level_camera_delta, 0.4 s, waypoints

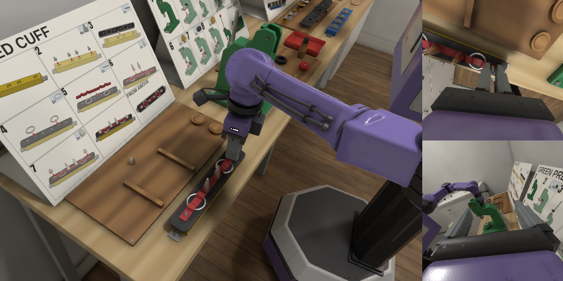R 154 299 964, -43 7 -90, -87 22 44, 94. L 103 524 489, 0 100 0, 35 0 94, 14. Camera 574, 7 71 70, 100 -10 0

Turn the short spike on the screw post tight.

R500500500 L500500500500616500486
